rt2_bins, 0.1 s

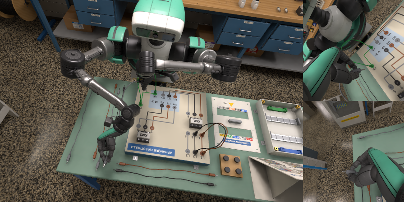R 643 -129 154, 80 11 -59, -20 -88 -43, 1, tips 15 35 124, 16 58 126, 7 45 64, -10 42 57, -21 41 52. L 342 -22 267, 14 -18 -97, 98 -11 16, 0, tips 15 -36 125, 16 -58 127, 7 -45 63, -10 -43 56, -22 -42 51. Base. Camera 817 21 875, -55 0 -83, -12 99 7

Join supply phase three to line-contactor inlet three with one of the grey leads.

0 128 128 128 128 128 128 255 128 128 128 128 128 128 128 128 128 128 128 128 128 128 128 137 137 128 125 121 98 255 128 128 128 128 128 128 128 128 128 128 128 128 128 128 128 128 128 128
